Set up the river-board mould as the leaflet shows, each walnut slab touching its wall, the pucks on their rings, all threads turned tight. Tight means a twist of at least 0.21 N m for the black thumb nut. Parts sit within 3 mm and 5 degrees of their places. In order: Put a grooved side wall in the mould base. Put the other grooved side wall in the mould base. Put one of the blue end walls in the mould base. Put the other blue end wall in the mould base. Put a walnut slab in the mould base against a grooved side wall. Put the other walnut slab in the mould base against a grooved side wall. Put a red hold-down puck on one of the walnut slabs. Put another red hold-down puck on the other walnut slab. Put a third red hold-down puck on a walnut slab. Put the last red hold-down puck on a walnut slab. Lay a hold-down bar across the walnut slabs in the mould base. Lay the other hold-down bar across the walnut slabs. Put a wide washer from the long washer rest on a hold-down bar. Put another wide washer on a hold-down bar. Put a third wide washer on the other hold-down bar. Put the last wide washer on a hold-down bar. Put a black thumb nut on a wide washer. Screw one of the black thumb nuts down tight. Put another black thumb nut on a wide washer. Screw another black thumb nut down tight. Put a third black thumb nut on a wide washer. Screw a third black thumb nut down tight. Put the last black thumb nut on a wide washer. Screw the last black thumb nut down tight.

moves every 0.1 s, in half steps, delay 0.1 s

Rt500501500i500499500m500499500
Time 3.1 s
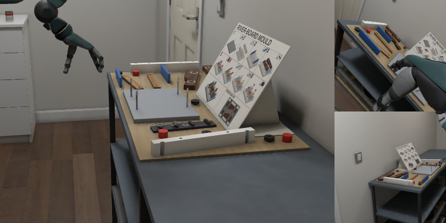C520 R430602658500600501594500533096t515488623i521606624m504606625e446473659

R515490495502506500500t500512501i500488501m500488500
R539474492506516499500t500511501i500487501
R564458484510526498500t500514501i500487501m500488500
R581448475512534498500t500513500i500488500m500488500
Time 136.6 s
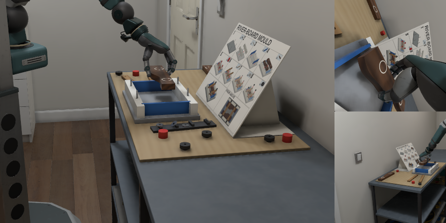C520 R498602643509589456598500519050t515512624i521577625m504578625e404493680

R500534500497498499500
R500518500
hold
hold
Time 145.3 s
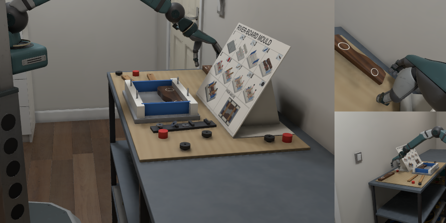C520 R544607709511599496599489511067t515506625i521588625m504587625e431518700

R551522593504494511500
R541516578503494510500
R527510558501496506500
R516504533501498502500
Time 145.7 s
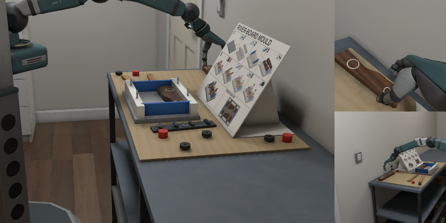C520 R555612728500600499599500516067t515506625i521588625m504587625e440538707

hold
hold
hold
R500520500
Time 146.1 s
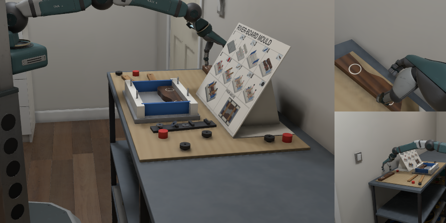C520 R556612731500600500599500516067t515506625i521588625m504587625e442545709

R500542500502502499500
R500546500
R500536500
R500530500
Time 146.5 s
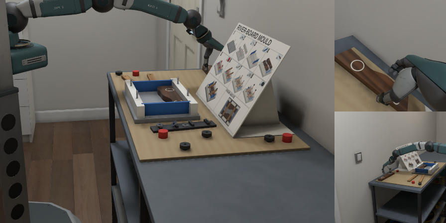C520 R556619731501600500599499515067t515506625i521588625m504587625e442548709

R500528500
R500516500
R500504500
hold
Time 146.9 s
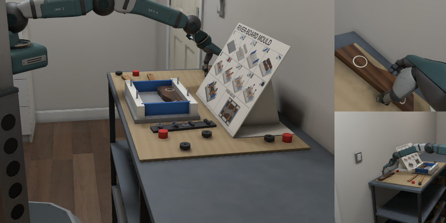C520 R556624731501600500599499516067t515506625i521588625m504587625e443550709

Rt500504500i500494500m500495500
hold
Ri500494500m500495500
Rt500504500i500495500m500495500
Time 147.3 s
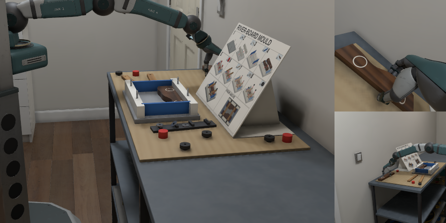C520 R556624731501600500599499516059t515509625i521583625m504583625e443550709

Ri500495500m500495500
Rt500504500i500495500m500495500
Rt500504500i500495500m500501500
Rt500499500i500495501
